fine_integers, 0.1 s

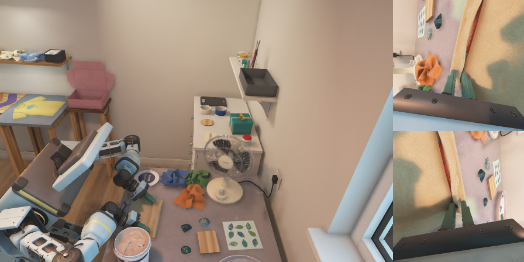R 581 -104 26, 76 11 -65, 65 0 76, 14. L 583 81 25, 76 -11 -64, -65 0 -76, 14. Base. Camera 786 -988 1129, 0 86 -52, 100 3 6
58050,-10395,2568,16929,17796,8911,1401,58315,8139,2531,-16870,17806,-8940,1395,0,0,0

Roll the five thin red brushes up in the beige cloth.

58046,-10396,2562,16926,17792,8920,1401,58315,8134,2524,-16861,17800,-8944,1395,-15,-1,0
